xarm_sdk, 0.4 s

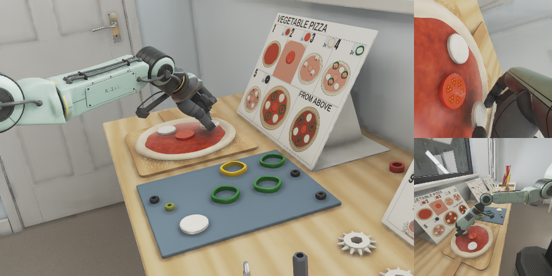R 769 50 895, 48 -34 -81, 57 82 -1, 23, tips 23 26 129, 23 84 131, 8 52 81, -13 50 71. Base. Camera 103 -758 1299, 57 72 -39, 74 -66 -12
arm.set_servo_cartesian([768.7, 49.8, 895.2, -179.5, 36.3, 145.8])
arm.set_gripper_position(171)
arm.move_thumb(22.7, 26.1, 128.7)
arm.move_index(22.6, 84.3, 131.2)
arm.move_middle(8.0, 52.5, 80.8)
arm.move_ring(-13.2, 49.9, 71.0)
base.move(0.0, 0.0, 0.0)

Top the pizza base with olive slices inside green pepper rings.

arm.set_servo_cartesian([772.0, 54.4, 881.9, -180.1, 36.3, 145.9])
arm.set_gripper_position(142)
arm.move_thumb(22.4, 27.7, 127.5)
arm.move_index(22.8, 80.4, 129.6)
arm.move_middle(8.0, 52.5, 81.4)
arm.move_ring(-13.2, 49.9, 70.9)
